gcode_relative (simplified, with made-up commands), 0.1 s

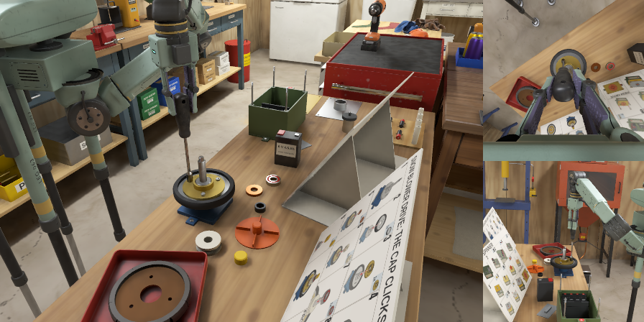R 565 -124 276, 0 1 -100, 71 70 1, 31. Base. Camera 856 -794 570, -20 83 -53, 98 22 -2

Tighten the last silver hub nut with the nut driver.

G91 G1 X0.0 Y0.0 Z0.0 A0.0 B0.0 C0.0 S22.0
